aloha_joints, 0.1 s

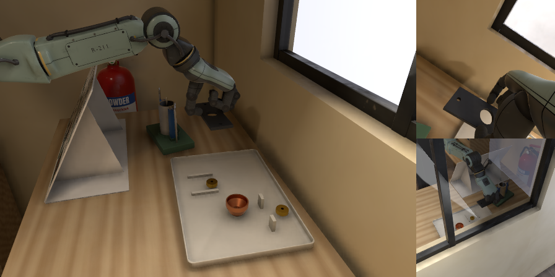R joints -4 30 71 4 -64 3, 779 84 948, 0 10 -99, 100 3 0, 30, tips 22 23 131, 23 90 132, 8 54 76, -13 52 68. Torso joints 764. Camera 590 -630 1289, 21 85 -49, 97 -24 0
[-0.065, 0.525, 1.240, 0.069, -1.117, 0.058, 0.26, 0.022, 0.023, 0.131, 0.023, 0.090, 0.132, 0.008, 0.054, 0.076, -0.013, 0.052, 0.068, 0.764]

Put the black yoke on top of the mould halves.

[-0.140, 0.475, 1.365, 0.061, -1.198, 0.089, 0.13, 0.023, 0.040, 0.126, 0.025, 0.074, 0.127, 0.008, 0.054, 0.076, -0.013, 0.052, 0.068, 0.764]
